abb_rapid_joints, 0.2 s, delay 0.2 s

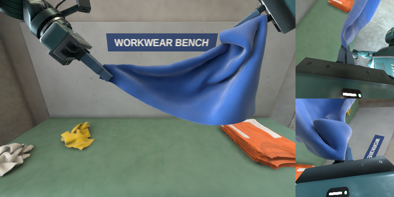R joints 131 53 -75 84 119 -85 -107, 453 -211 1369, 53 58 -61, 17 63 75, 5. L joints 165 35 -140 93 -6 66 132, 418 105 1279, 16 -67 -73, -97 -23 0, 3. Torso joints 355. Base. Head 0 20. Camera 122 0 1324, 94 0 -34, 0 -100 0
T_ROB_R: MoveAbsJ [131.4,52.9,-75.2,84.2,118.6,-85.5,-107.3], vmax, fine, tool0;
T_ROB_R: g_MoveTo 5.2;
T_ROB_L: MoveAbsJ [164.8,35.4,-139.8,92.6,-6.2,65.9,132.1], vmax, fine, tool0;
T_ROB_L: g_MoveTo 2.9;
Set_torso [355.4];
Set_base [0.0,0.0,0.0];
Set_head [-0.1,20.0];

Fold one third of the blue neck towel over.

T_ROB_R: MoveAbsJ [129.1,55.6,-78.0,88.3,118.8,-88.3,-104.3], vmax, fine, tool0;
T_ROB_R: g_MoveTo 0.0;
T_ROB_L: MoveAbsJ [159.4,27.0,-131.9,76.3,-14.1,85.0,136.4], vmax, fine, tool0;
T_ROB_L: g_MoveTo 0.0;
Set_base [0.0,0.2,0.0];
Set_head [-0.1,20.1];
